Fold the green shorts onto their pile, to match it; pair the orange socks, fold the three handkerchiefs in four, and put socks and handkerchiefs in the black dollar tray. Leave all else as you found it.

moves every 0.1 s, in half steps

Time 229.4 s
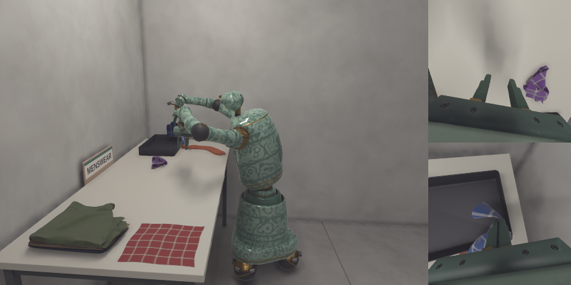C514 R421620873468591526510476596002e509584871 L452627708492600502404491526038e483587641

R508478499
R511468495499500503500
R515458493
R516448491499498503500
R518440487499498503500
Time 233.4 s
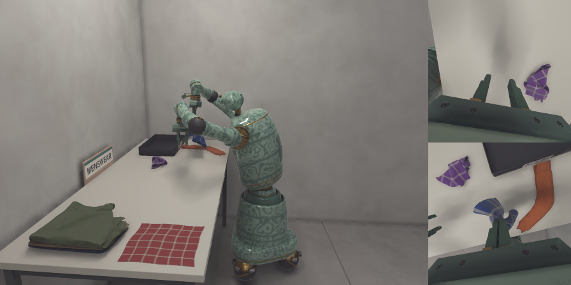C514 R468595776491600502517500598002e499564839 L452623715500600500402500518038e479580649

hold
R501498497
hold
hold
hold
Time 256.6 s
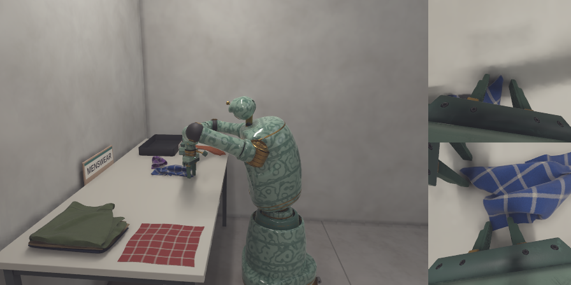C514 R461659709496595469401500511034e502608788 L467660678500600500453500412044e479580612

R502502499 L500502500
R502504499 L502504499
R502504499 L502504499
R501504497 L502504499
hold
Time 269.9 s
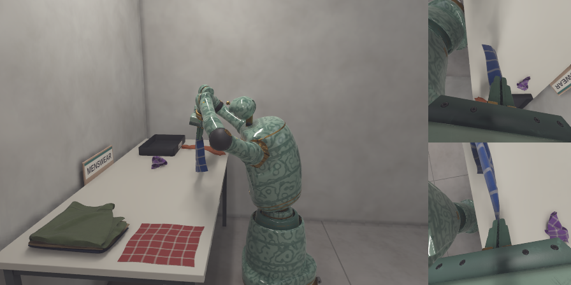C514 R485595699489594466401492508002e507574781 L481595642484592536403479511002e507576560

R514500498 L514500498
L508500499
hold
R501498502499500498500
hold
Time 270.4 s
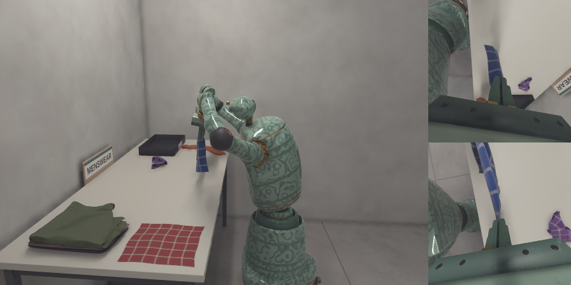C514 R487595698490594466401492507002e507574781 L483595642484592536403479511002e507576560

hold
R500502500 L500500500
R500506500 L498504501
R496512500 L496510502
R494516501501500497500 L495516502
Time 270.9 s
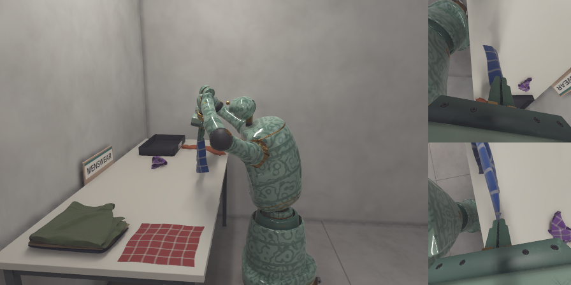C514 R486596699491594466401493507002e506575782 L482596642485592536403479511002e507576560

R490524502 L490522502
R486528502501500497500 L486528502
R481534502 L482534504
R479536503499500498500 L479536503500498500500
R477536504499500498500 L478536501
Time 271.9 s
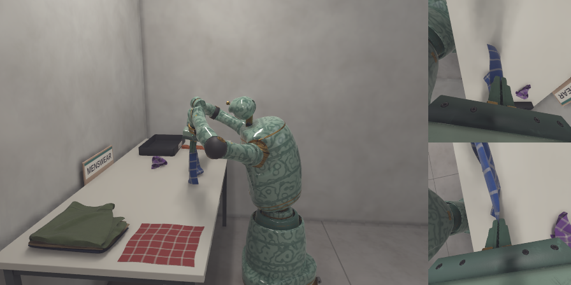C514 R474614700495594467400497507002e502585782 L470613644485592535402481510002e501585560

R469530503 L469530503
R467530504 L468530501499500498500
R467530504 L466528502499500498500
R466528502 L464528503
R464528503502500499500 L466528502
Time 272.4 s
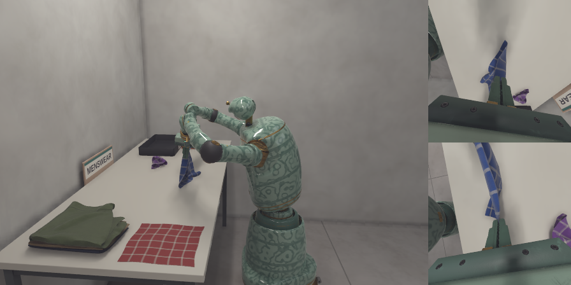C514 R465622700496594466400498507002e499590781 L461622644488593535402483510002e497590562

R465528505 L466528502499500498500
R467528504 L464526503
R466530502499500498500 L464528503501500497500
R464528503 L466528502
R464528503 L466528502
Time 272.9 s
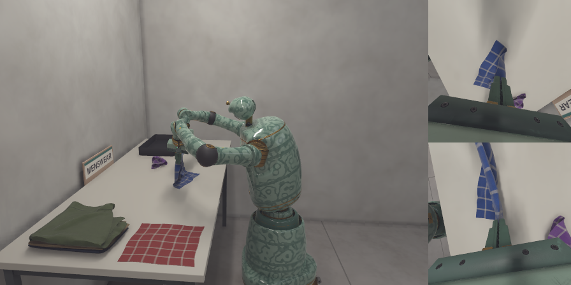C514 R455630701498594466400500507002e496594778 L451630645490593535402485510002e493595566

R467528504 L466526502499500498500
R467528504500502500500 L466528502
R467528504499502498500 L466528502
R468528501501500497500 L466526502500500500500
R467528504 L466526502499500498500
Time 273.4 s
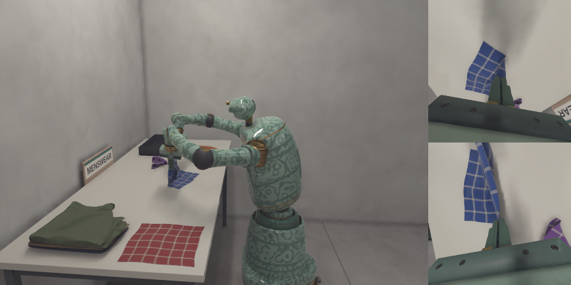C514 R446637702499594466400501507002e493597775 L442637646491593535401487510002e488600570

R467530504 L466526502
R467528504499500498500 L466528502499500498500
R467528504 L466526502
R466528502501500497500 L466526502
R464526503 L464526503501500497500e485508524
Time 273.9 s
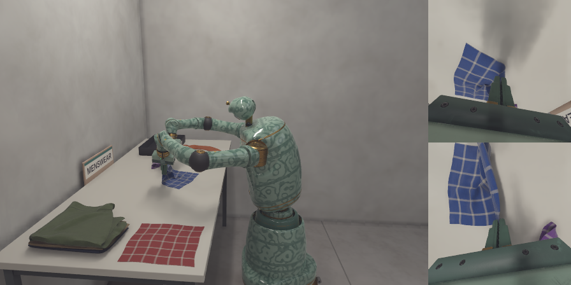C514 R436645702501594466400504507002e490601769 L432645646493594534401489511002e484604575

R464526503 L464526503
R465528505500502500500 L464526503
R467528504499502498500 L466526502500500500500
R467526504501500497500 L466524502499498498500
R469522503 L469522503
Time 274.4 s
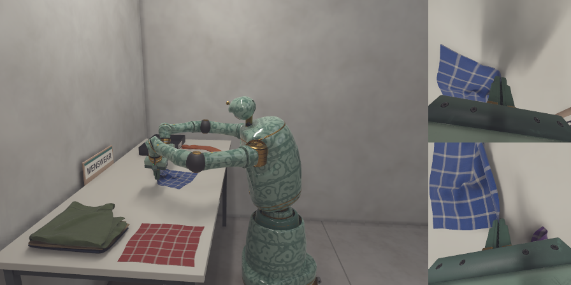C514 R427653703503594466400506507002e486605761 L423653647496594535401492511002e480607582

R473518503 L472520502
R477516504500500500500 L478516499500500500500
R484512503 L483510501
R490508502 L489506500
R494504501 L494502501
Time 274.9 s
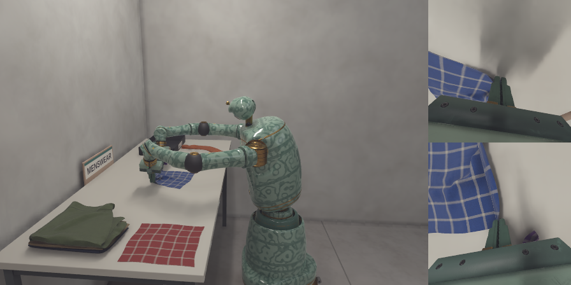C514 R421657704504594465400506507002e484607755 L417657647497594535401493510002e478610588

hold
hold
hold
R501498502 L498498501501502502500
R498498501501502502500 L492500501500502504500
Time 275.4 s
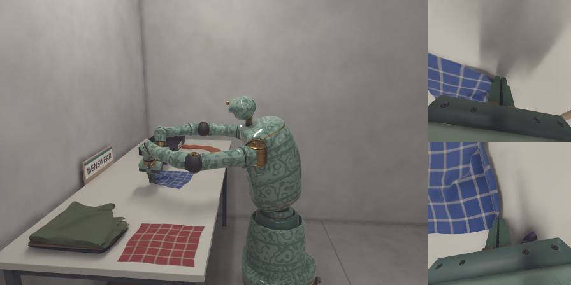C514 R420657704503594466400506507002e484607754 L416657648496594535401491511002e478610588

R496498502502504504500 L482500504501504508500
R496498502500504504500 L476498504501506513500
R494498501501504506500 L472498506502506514500
R494498501501504506500 L470498507503506516500
R492498501501504506500 L470498507503508516500
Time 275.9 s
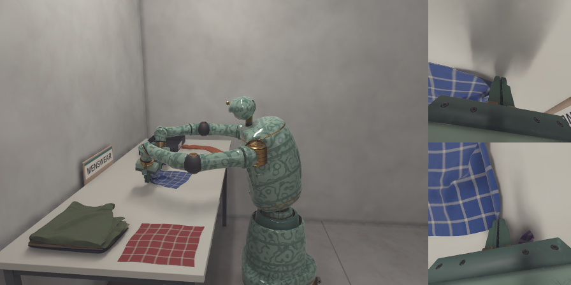C514 R418657704497594466401501511002e485607756 L409657649487592537403480516002e477611591

R493498503501504506500 L470498507503508516500
R494498501501504506500 L470498507502506514500
R494498501501504506500 L471498509502506514500
R494498501501504506500 L471498509503506516500
R494498501501504506500 L472498506503506516500
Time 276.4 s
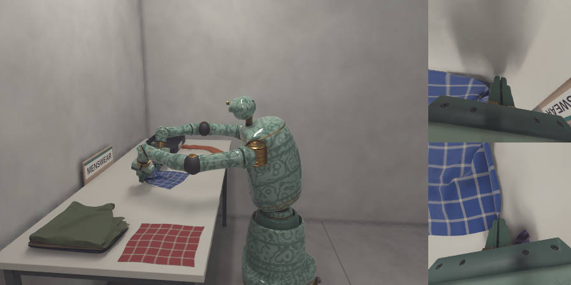C514 R416657704491594467401496515002e485607757 L401657651477589540408467521002e476614594

R496498502501504506500 L480498505503506512500
R498498501 L488498503
L495498502
L498498501501500502500
hold
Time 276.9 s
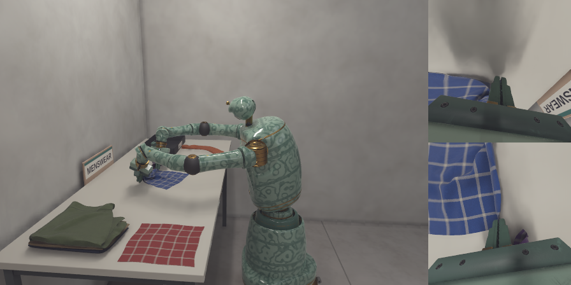C514 R416657704488594467401493516002e485607758 L398658651475587542410463523002e476615596

hold
R502498499500500500520 L502498499500500500520
hold
hold
hold
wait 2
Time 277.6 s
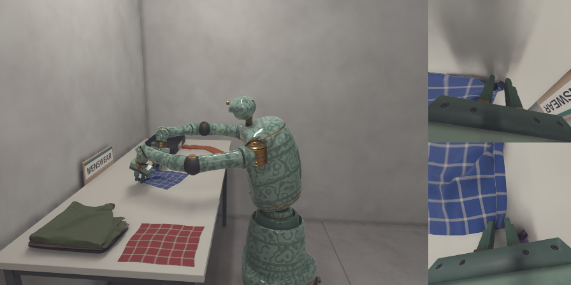C514 R416657704489594467401494516022e485607758 L398658651475587542410463523022e476615595

R493498503502500504500 L498496495499500503500
R483498506501500508503 L493492490500500504503
R473498508502500514500 L488484483501500506500
R471496509501500517500 L488476479501498506500
R482480508503502512500 L496464476499498503500
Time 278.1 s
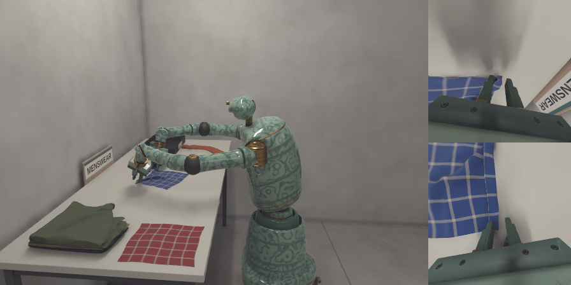C514 R410657706480593469403484516025e485608758 L396654647471586541411460522025e476614594

R497462508504502505505 L505454478496498500505e503468488
R505442506503502501500 L512448479493498499500
R510432507503504501503 L517446479493498499503
R511436506503504501500 L520454480495498498500
R514448507504504498500 L520462482495498498500
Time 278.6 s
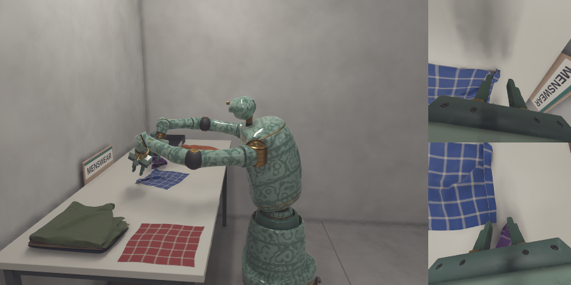C514 R412642708477593472403482518033e486600759 L399642642471589536410462522033e478606590

R519464507502504495500 L521474484493500494500
R523478507501506493500 L522480486492502493500
R528486509499506492500 L522486486492502493500
R536488508499506492503 L523486483492502493503
R545486506500506491500 L526488484492502493500
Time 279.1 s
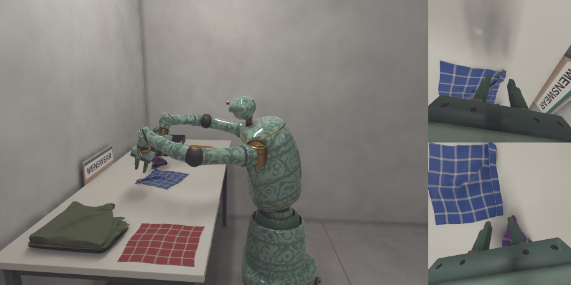C514 R419637710482595474403488523036e488595764 L405637638477592531409469526036e479602587

R551488506500506491500 L527488486492502493500
R556490508500506491500 L527490486494504492500
R562492507500506491500 L529492487494504492500
R569492506500506491500 L531494486492502493500
R571494505499506492503 L530494489492502493503
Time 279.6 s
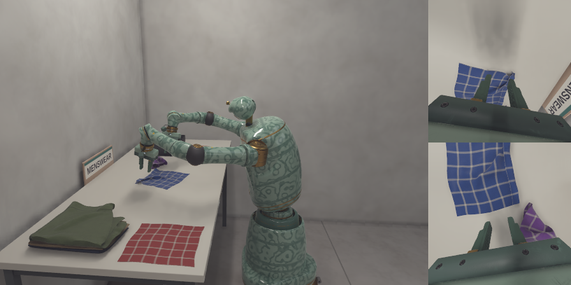C514 R435635712487596475404495529036e493593774 L412635634484595525407477530036e480599584

R571496507499506492500 L529494491494502492500
R566496505500504491500 L526498490494502492500
R550496504499504494500 L520500491
R532498503500502496500 L514498496497502497500
R516500502
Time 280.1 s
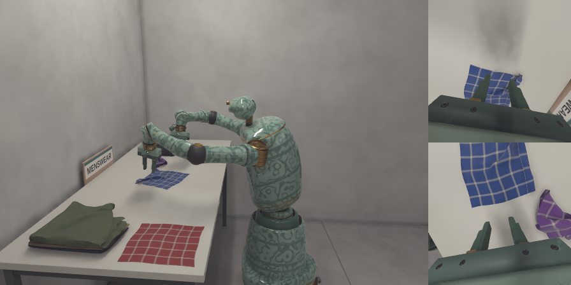C514 R447635713491597476405499532039e499593781 L417635633489597522407482532039e481598582

L503498501
hold
hold
R499502498 L501502502
R498504496502500499500 L501506506
R494512492504500498500 L500512511497502499500
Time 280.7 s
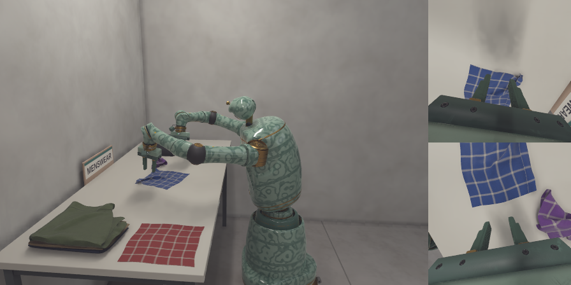C514 R447636713492597476405500532039e498593781 L417636633489597521407482532039e481598583

R491518489506498499500 L500516515495504498500
R486526484508496499500 L498524521492504497500
R483530481508496499503 L496532526492504497503
R481534478510498498500 L495536528491504495500
R481534478510498498500 L494536531489504496500
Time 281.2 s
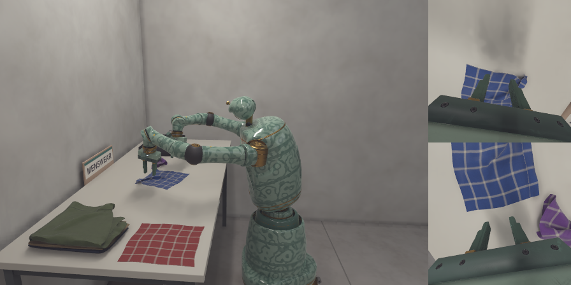C514 R443643708494598483405500530042e493594773 L416643639493599515408488537042e478600590

R481534478510496498500 L497534532490506498500
R479536479510496498500 L497536532490506498500e488506541
R479536477512496497500 L494536531492506497500
R479536477512496497503 L493534529492504497503
R481532478510496498500 L495534528490504498500
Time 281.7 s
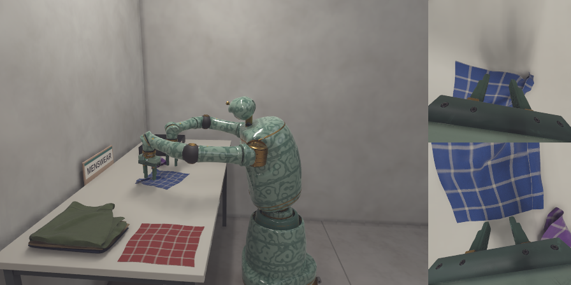C514 R437653702499600493404501527045e487597761 L414653647497600507409494542045e474603602

R482530480511498500500 L497532528490504498500
R484526485509498500500 L498528525492504497500
R490520487506498499500 L497520519495504498500
R493512490504498498500 L499512513
R495508494 L500506509497502499500
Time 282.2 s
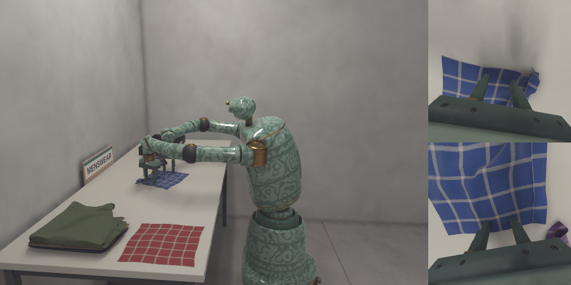C514 R433659698500600499403500525045e484599751 L413660653500600501411499545045e473606612

hold
L501500502
hold
hold
hold
R502500499 L502500499
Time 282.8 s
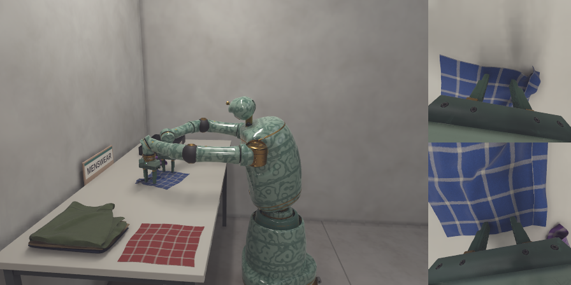C514 R433660698500600499403500525045e484600750 L413660653500600500411500546045e473607614

R502502499 L502502499
R502504499 L500504500
R503506501 L500504500
R503506501 L503504501
R500504500 L502504499
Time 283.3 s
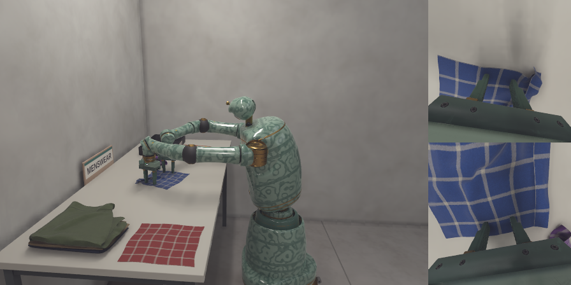C514 R433661698500600499403500525045e484600750 L413662653500600500411500546045e473607613

R500504500 L500504500
L500504500
L501506502
hold
R500506500
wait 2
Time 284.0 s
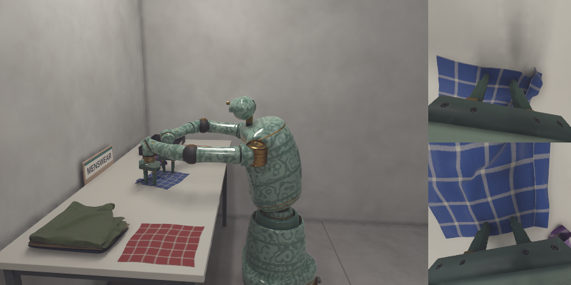C514 R433661698500600499403501525045e484600750 L413662653500600500411500546045e473608614

R500504500501500502491 L500506500500500500490
L500506500500500500490
L500504500
R500504500500500500503 L500504500500500500503
R500506500500500500495 L500504500501500502496
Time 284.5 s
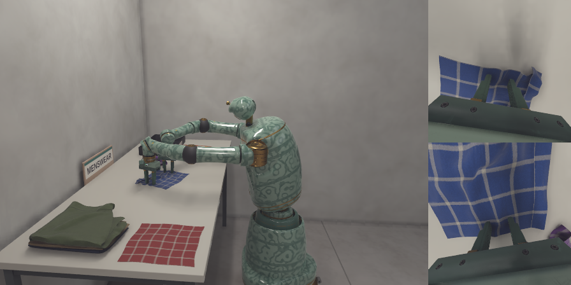C514 R433661698500600500403500525037e484600750 L413662653500600500411500546038e473608614

R500504500
hold
hold
R500504500500500500493 L500506500502500499493
hold
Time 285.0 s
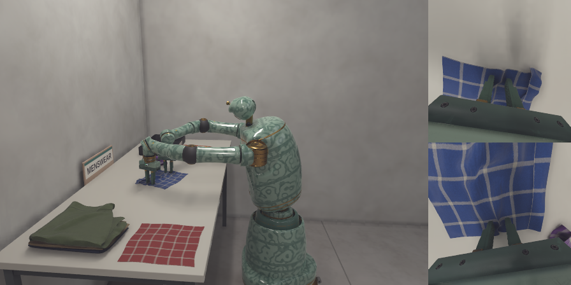C514 R433661698500600500403500525024e484600750 L413662653500600500411500546024e473608613

L500504500
R500506500
R500506500500500500493 L500504500500498500493
hold
R500504500 L500506500500500500500
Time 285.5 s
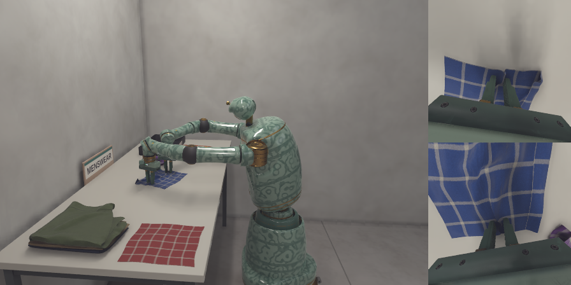C514 R433661698500600500403501525018e484600750 L413662653500600500411500545017e473608613

hold
R500504500500500500494 L500506500500500500494
R500506500 L500504500
hold
hold
R500504500500500500496 L500506500500500500496
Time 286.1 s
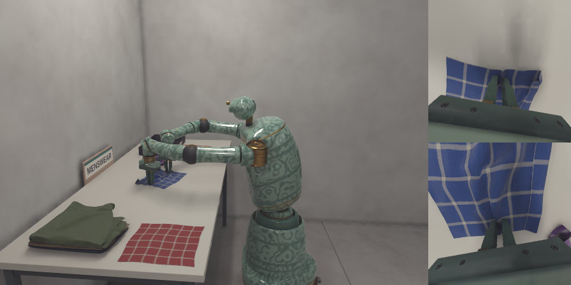C514 R433661698500600500403500525006e484600750 L413662653500600500411500545006e473608613

hold
hold
R500506500
R501506502500498500495 L500504500500500500495
hold
R500504500500500500500
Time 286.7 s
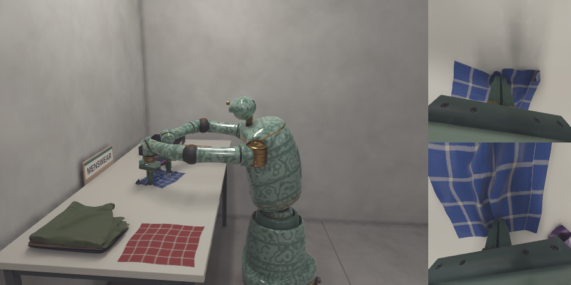C514 R433661698500600500403500524002e484600750 L413662653500600500411500545002e473608613

L502506499
R500506500
hold
hold
R500504500 L500504500
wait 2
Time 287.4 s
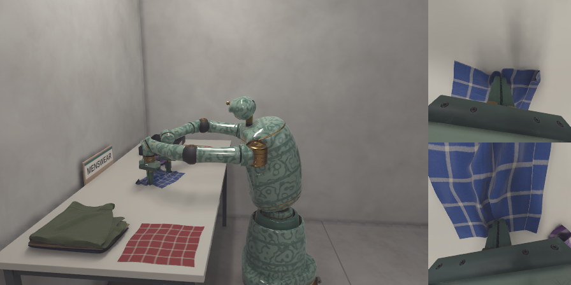C514 R433661698500600500403500525002e484600750 L413662653500600500411500545002e473608613

R500500500 L500500500
R501492502501500502500 L500494500
R503480501 L501480502501498502500
R502466499502500504500 L503466501502498504500
R502456499500500504500 L502458499502498504500
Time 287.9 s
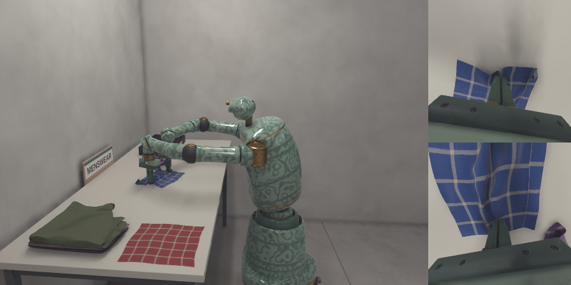C514 R433657698499600500403499525002e484598750 L413658654498600501410498544002e473606612

R502454499500500504500 L501456497502496504500
R502454499502500504500 L502454499502496504500
R502454499502500504500 L502454499503498503500
R500456500502500505500 L502456499503498503500
R498458501502498505500 L502458499502496504500
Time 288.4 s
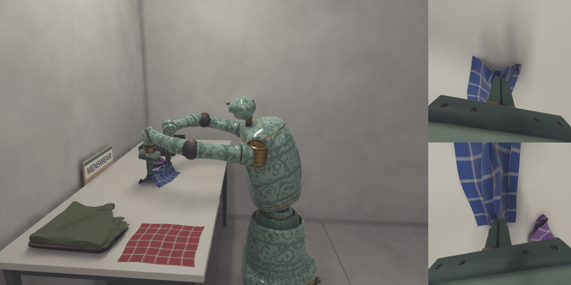C514 R433646698495600501403494524002e486591751 L413647653495600503409495542002e474600610

R498460501502496505500 L504460498501490506500
R498460501501494508500 L505460498501486508500
R495462504501492508500 L514462496503484507500
R492462506502490510500 L519462494503482507500
R490466507502490510500 L523462492504482509500
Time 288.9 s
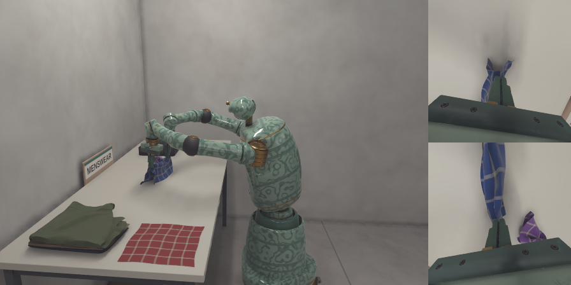C514 R432636699488599503403487518002e488585751 L415637652488599504406488531002e475594604

R488466508500490511500 L527464492504482509500e515468460
R489470509500490509500 L529468491501482508500
R489474509501492508500 L526472490501486506500
R492482506502496505500 L519482494502490504500
R495490502502498504500 L511488495501494502500
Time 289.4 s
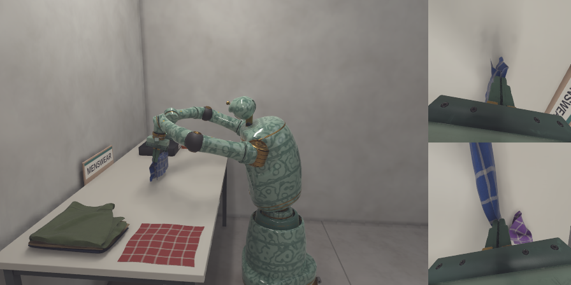C514 R429629701480598502403480511002e489581752 L421629651480598504403480517002e479587596

R499496503
L502496499500498500500
R501498502
L502498499
hold
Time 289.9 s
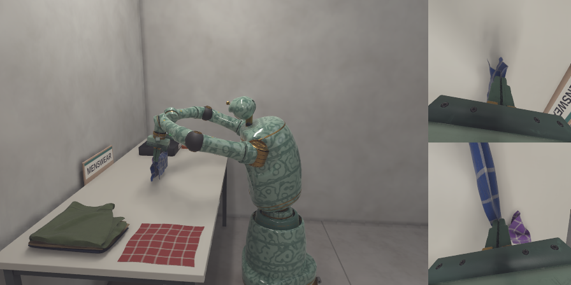C514 R428628701479598502403479511002e489581752 L422628650480598503403480515002e479587595

hold
hold
hold
hold
hold
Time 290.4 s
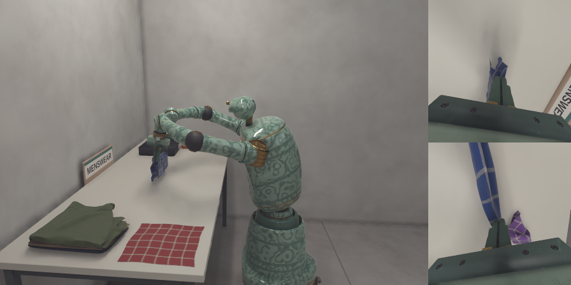C514 R428628701479598502403479511002e489581752 L422628650480598503403480515002e479587595

hold
hold
hold
hold
hold
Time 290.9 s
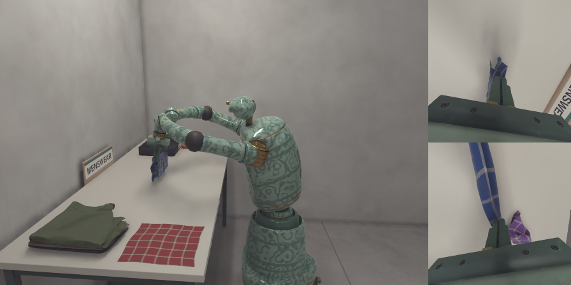C514 R428628701479598502403479511002e489581752 L422628650480598503403480515002e479587595

hold
hold
hold
hold
hold
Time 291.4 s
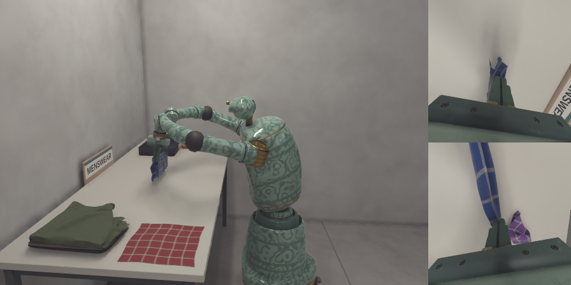C514 R428628701479598502403479511002e489581752 L422628650480598503403480515002e479587595

hold
hold
hold
hold
hold
hold
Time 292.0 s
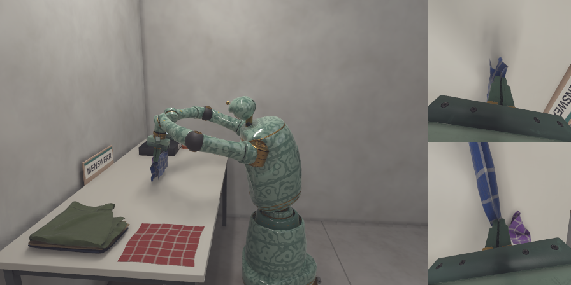C514 R428628701479598502403479511002e489581752 L422628650480598503403480515002e479587595

R502500499 L503500501501500502500
R503502501501500502500 L503504501
R505508502500498504500 L505508502500498504500
R507512501500498504500 L508512503500498504500
R510516502501500506500 L511518504501496506500
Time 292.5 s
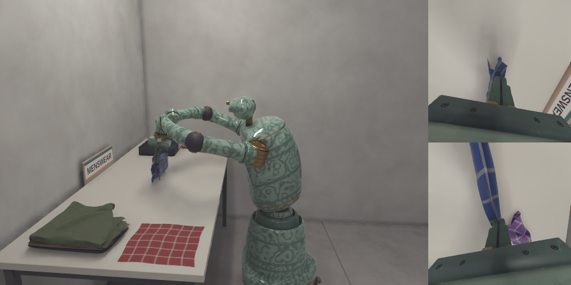C514 R429630701477597502403477510002e489582754 L422630651478597503404477515002e479588594

R512518501501500508500 L513522505501496508500
R516520502500500509500 L518522505502496510500
R520520500500500509500 L520522504500496511500
R520520500500500509500 L522522501500496509500
R523518498501500508500 L523520498501498508500
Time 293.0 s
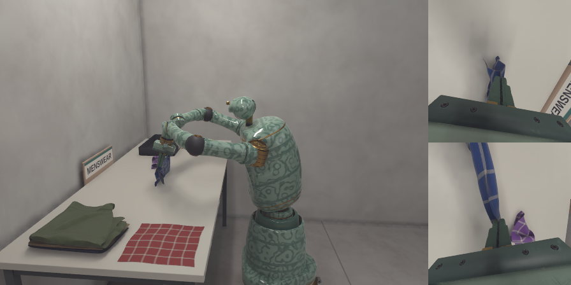C514 R433636702469595503405469510002e490584760 L426636652469595503406469511002e480590589

R527516497501500508500 L527518497501500508500
R531514495501500508500 L531516495501500508500
R531514497501500508500 L533514496501500506500
R532514499501500508500 L531514497501500506500
R531514497501500506500 L531514497501500508500
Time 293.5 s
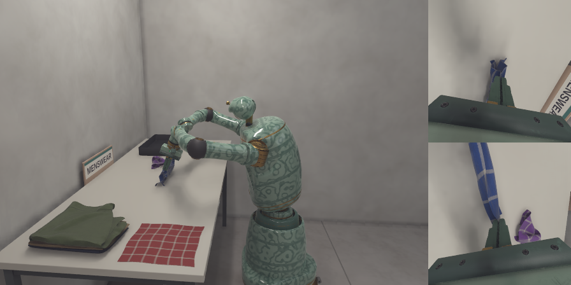C514 R440640701462592504408462510002e492585764 L434641651462592504408462510002e482592583

R531516497501500506500 L531514497501500508500
R531516497501500508500 L529516496501500506500
R529518496501498508500 L529518496501500506500
R527518497501500508500 L530518498501500508500
R527518497499500507500 L527518497500500509500
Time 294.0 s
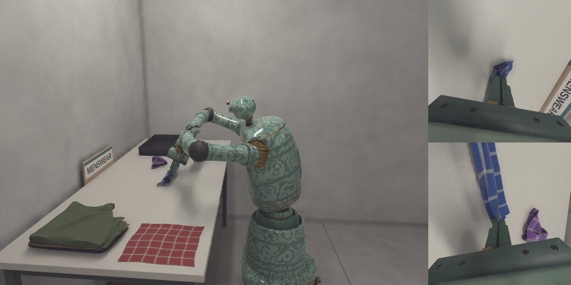C514 R447645700455589505411455509002e492586767 L441645650455589505411455509002e484594578

R530518498499500507500 L527520497500500509500
R530520498501500508500 L527520497501500508500
R527520497501500508500 L527520497501500508500
R527518497501500508500 L527518497501500508500
R528518498501500508500 L530518498501500506500
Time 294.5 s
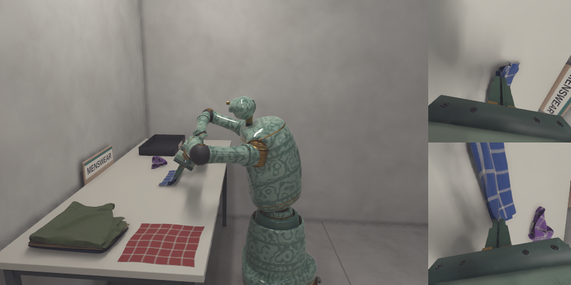C514 R454650699449586505415448509002e492587767 L448651649448585506415448509002e485597575

R530518498501500508500 L529518496499500507500
R529518496501500508500 L529518496500500509500
R529516496501500508500 L530516498502500510500
R530516498501500508500 L529516496502500510500
R530514498502500510500 L529514496500500509500
